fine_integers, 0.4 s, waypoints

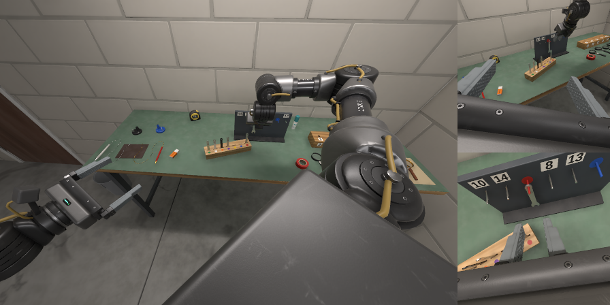R 491 -558 175, 45 -45 -77, -71 -71 0, 30. L 470 17 304, 29 -95 -12, -92 -25 -29, 110. Camera 110 -52 642, 51 -44 -74, -65 -76 0
49097,-55799,17537,25289,-10439,9033,2987,46993,1689,30420,14006,-13958,15454,11000

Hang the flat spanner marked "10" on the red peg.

done
